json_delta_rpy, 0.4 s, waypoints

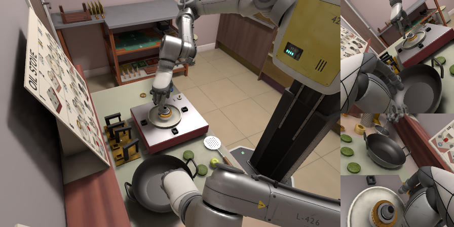R 531 -239 134, 0 1 -100, 72 69 1, 64, tips 10 -4 134, 16 106 136, 7 47 81, -11 44 71. L 667 141 158, 0 -20 -98, 1 98 -20, 26, tips 15 -30 134, 25 -71 135, 7 -72 135, -11 -43 71. Base. Camera 799 350 699, -32 -64 -69, -90 44 1

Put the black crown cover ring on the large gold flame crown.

{"right": {"position": {"x": -23.6, "y": -67.2, "z": 0.0}, "rotation": {"roll": 4.5, "pitch": 5.0, "yaw": -5.5}, "grip": 0.48, "thumb": {"thumb_x": 2.1, "thumb_y": 11.4, "thumb_z": -0.7}, "index": {"index_x": 0.2, "index_y": -9.6, "index_z": -0.7}, "middle": {"middle_x": 0.0, "middle_y": -0.1, "middle_z": -0.4}, "ring": {"ring_x": 0.0, "ring_y": 0.3, "ring_z": -0.4}}, "left": {"position": {"x": -0.5, "y": -0.5, "z": 0.4}, "rotation": {"roll": 0.1, "pitch": 0.0, "yaw": 0.0}, "thumb": {"thumb_x": 0.2, "thumb_y": 0.3, "thumb_z": -0.5}, "index": {"index_x": 0.0, "index_y": -0.2, "index_z": 0.0}, "middle": {"middle_x": 0.0, "middle_y": -0.2, "middle_z": 0.1}, "ring": {"ring_x": 0.0, "ring_y": 0.0, "ring_z": 0.1}}, "base": {"forward": -0.1, "left": 0.1, "turn_left": 0.0}}
